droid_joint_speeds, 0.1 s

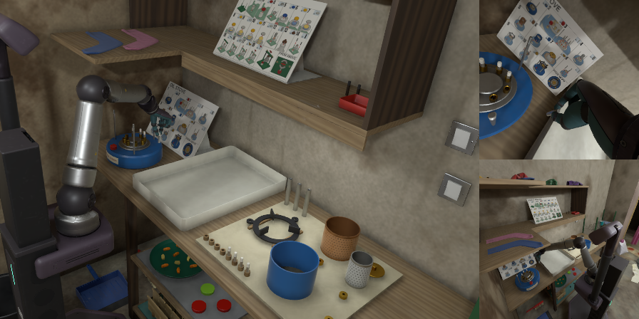R joints -39 26 -5 83 -18 38 34, 565 321 192, 0 -1 -100, 98 22 -1, 0, tips 15 35 124, 16 54 126, 7 45 63, -10 43 56, -22 42 51. Torso joints 567. Base. Camera -363 -1188 1008, 61 64 -46, 75 -65 9

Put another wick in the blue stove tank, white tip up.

[-0.19, 0.37, 0.14, -0.56, 0.00, 0.29, -0.06, 1.00, 0.000, 0.000, 0.000, 0.000, 0.000, 0.000, 0.000, 0.000, 0.000, 0.000, 0.000, 0.000, 0.000, 0.000, 0.000, 0.000, 0.000, 0.000, 0.00]
